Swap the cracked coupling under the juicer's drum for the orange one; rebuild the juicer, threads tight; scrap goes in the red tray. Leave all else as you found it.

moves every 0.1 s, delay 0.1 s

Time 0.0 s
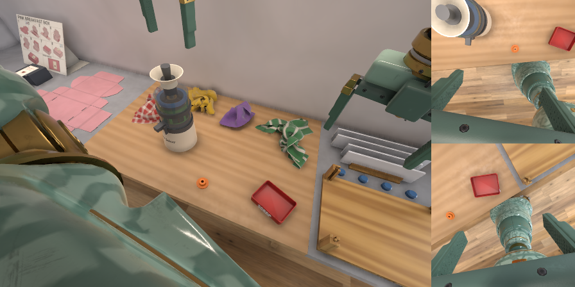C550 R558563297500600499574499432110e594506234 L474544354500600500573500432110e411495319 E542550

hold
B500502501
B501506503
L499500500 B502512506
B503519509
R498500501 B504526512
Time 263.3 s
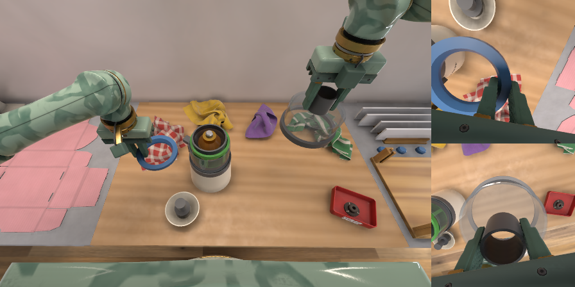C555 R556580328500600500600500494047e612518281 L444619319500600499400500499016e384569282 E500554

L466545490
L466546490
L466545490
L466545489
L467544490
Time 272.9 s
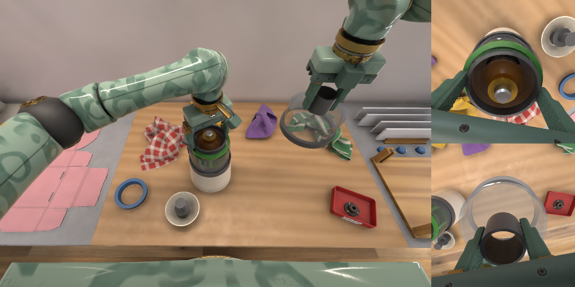C555 R556581328500600501600500494047e612518282 L493612330500600500411500454099e426565305 E500554

L500498500
L500496500500497500500
L501495500500494500500
L501495500500490500500
L502495500500484500500
L503495501500480499500
L504495501500479499500
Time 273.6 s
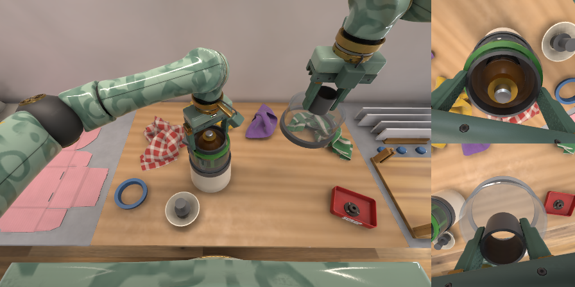C555 R556580328500600500600500494047e612518281 L493612329500600500417500444099e426564305 E500554

L505495501500479499500
L505495502500479500500
L505495503501479500500
L504495503501479500500
L503495502501480499500
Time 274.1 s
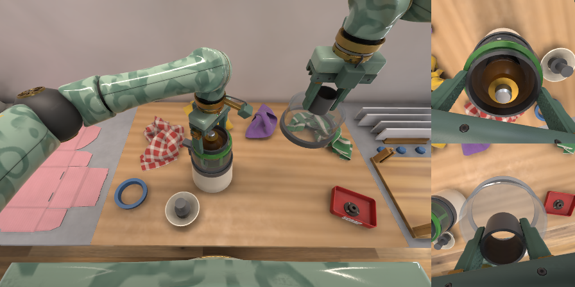C555 R556581328500600500600500494047e612518282 L495612330500600500443500418099e427561306 E500554

L504495502501480499500
L505495502501480500500
L505495502501479499500
L505496502501480499500
L506496502501480499500
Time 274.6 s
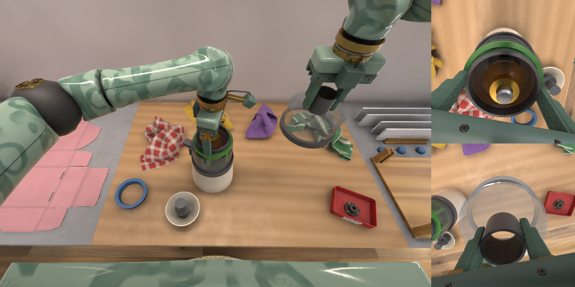C555 R556580328500600501600500494047e612518282 L496612330499600499473499404099e428558307 E500554

L507496503502480499500
L507496503502480498500
L507496503502480498500
L507497502502480498500
L507497502502480498500
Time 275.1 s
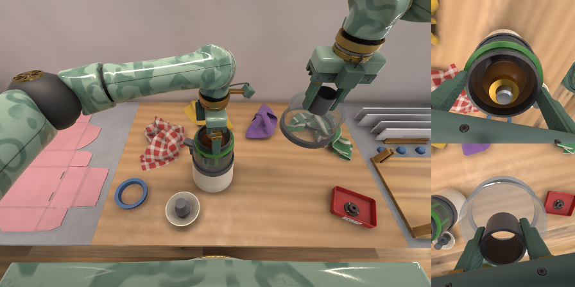C555 R556580328500600501600500494047e612518282 L497612331499600498509498400099e429555308 E500554

L507497502502480499500e502499500
L508497502502480499500
L507498502502483498500
L506498502502487498500
hold
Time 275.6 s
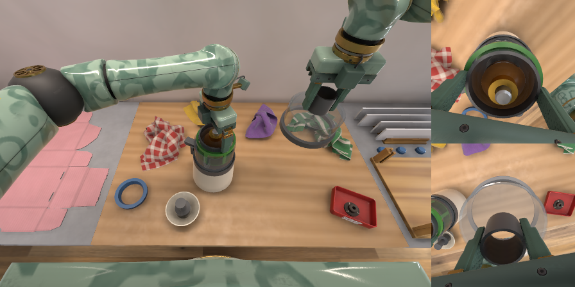C555 R556581329500600501600500494047e612518282 L498612331499600499545500411099e431554308 E500554

L504499502501497499500
L504499502
hold
hold
L502499500
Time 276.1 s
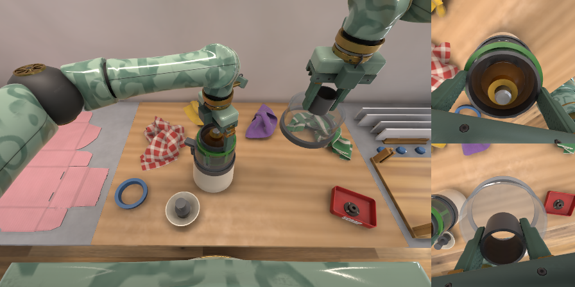C555 R556581329500600501600500494047e612518282 L499612331499600499551500414099e431553309 E500554

L500500498
L498500498
L498501497
L498500497
L498500497
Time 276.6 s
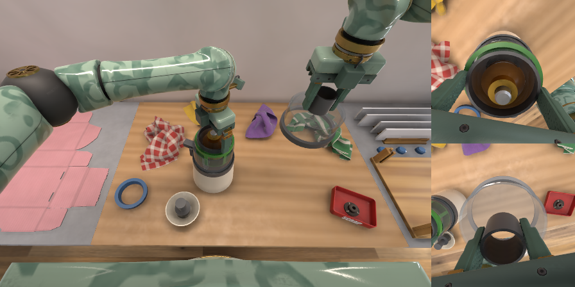C555 R556581329500600501600500494047e612518282 L497612330500600500551500414099e428554308 E500554

L499500498
L500500499
L500500499
L499500498
hold
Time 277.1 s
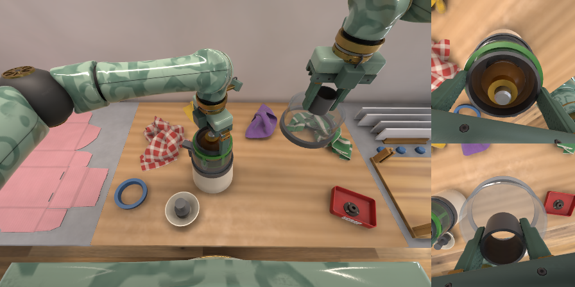C555 R556581329500600500600500494047e612518282 L495612329500600500551500414099e426554308 E500554

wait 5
L499500499
hold
L499500499500500500500
hold
hold
